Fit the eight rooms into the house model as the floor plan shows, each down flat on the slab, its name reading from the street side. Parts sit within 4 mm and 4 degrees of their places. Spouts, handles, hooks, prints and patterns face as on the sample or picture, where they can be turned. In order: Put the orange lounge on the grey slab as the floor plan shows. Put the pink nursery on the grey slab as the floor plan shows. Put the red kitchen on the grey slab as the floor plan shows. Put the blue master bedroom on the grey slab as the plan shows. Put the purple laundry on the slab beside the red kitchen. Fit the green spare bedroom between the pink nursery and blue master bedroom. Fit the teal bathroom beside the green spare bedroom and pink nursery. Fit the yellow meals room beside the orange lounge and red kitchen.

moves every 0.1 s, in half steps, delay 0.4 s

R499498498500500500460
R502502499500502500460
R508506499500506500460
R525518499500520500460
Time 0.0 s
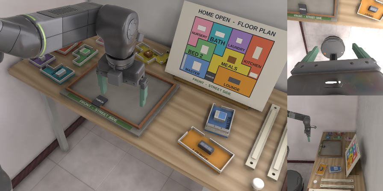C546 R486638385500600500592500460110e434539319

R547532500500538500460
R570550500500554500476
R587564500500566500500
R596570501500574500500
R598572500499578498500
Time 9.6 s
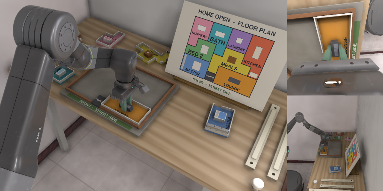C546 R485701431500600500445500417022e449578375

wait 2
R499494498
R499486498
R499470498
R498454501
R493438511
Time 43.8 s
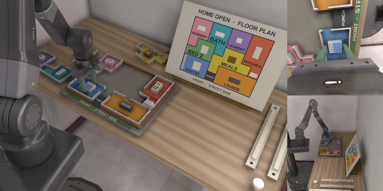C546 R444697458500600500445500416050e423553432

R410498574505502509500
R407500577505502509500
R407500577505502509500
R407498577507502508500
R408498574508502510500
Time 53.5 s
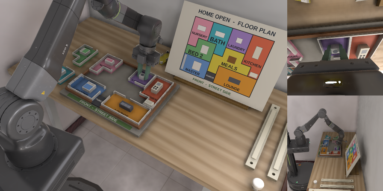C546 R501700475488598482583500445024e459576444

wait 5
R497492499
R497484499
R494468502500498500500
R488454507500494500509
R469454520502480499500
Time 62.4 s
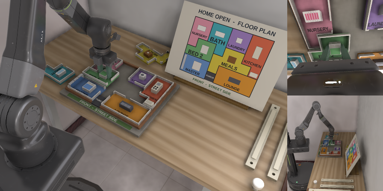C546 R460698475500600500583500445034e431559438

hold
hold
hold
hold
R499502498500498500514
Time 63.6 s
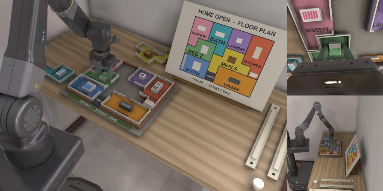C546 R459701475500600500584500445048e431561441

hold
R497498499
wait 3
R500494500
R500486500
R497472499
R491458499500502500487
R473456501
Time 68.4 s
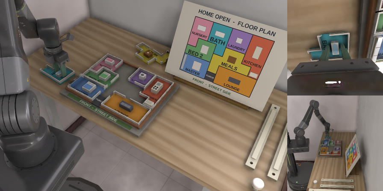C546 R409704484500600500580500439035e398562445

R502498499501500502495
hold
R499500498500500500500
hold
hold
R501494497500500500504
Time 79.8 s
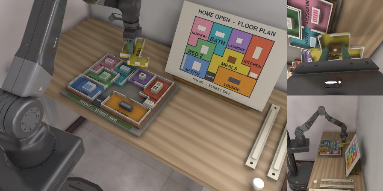C546 R487689506500600500527500596035e443572448

R497498429498576501500
R501498427498576501500
R503498427500576500500
R503498427500576500500
R504498428500576500500
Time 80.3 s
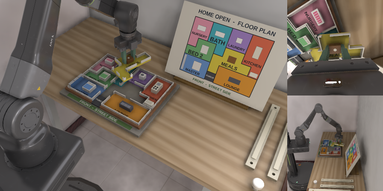C546 R485689488500600500583500556035e443563439

R506498430498576501500
R504500437498568501500
R505502445500558500500
R503508463500540500500
R503512478500524500500
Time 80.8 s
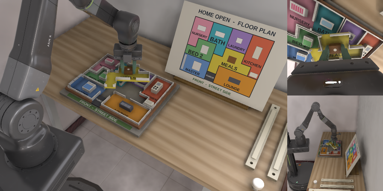C546 R486689467500600500598500482035e444556428

R500512489
R498508494
R497504499
hold
hold
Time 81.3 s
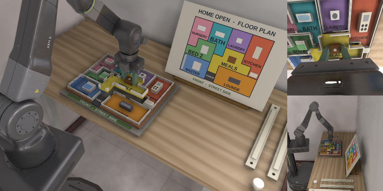C546 R488690457499600500584501446035e446555425

hold
R500502500500502500500
R500506500
R499510498
R499512498499500498500
R499512498
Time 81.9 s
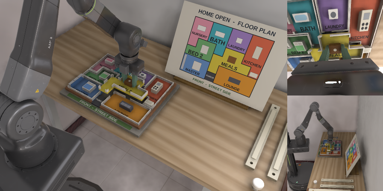C546 R487692456499600500584501445035e447556426

R497512499
R497516499
R500518500
R500514500
R500508500
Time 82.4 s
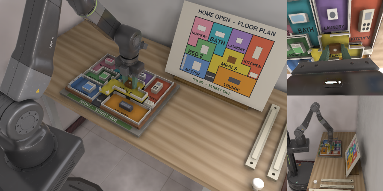C546 R488695456500600500583500445035e448558429

R497508497
R497508497
R497508497
R499506498
hold
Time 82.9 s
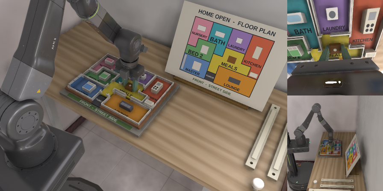C546 R488699457500600500583500445035e450560431

hold
hold
R499500498500500500514
hold
hold
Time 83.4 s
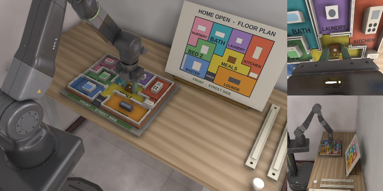C546 R488701456500600500583500445035e450561432

hold
R497500499
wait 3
R500490500
R500478500
R497450499
R493426494
R483412483
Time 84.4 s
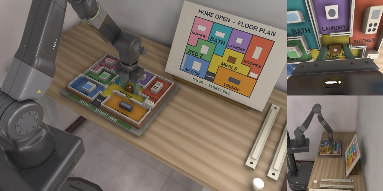C546 R488701456500600500583500445049e451561432

R470408471500500500540
R459410458500500500540
R455418453500500500540
R463442463498500501540
R477466479498500501540
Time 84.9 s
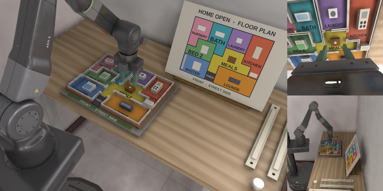C546 R486687455500600500583500445049e444552422

R491488493498500501521
R497496497500500500500
hold
hold
R500500500
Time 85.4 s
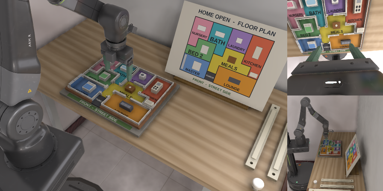C546 R477669445500600500583500445109e430542404

hold
hold
hold
hold
hold
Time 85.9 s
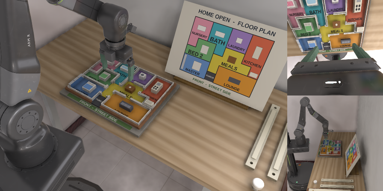C546 R477669445500600500583500445110e430542404

hold
hold
hold
hold
hold
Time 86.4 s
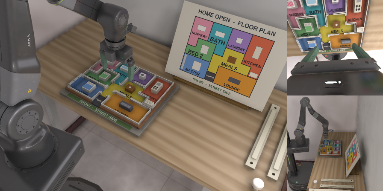C546 R477669445500600500583500445110e430542404

hold
hold
hold
hold
hold
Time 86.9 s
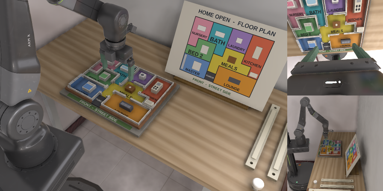C546 R477669445500600500583500445110e430542404

done
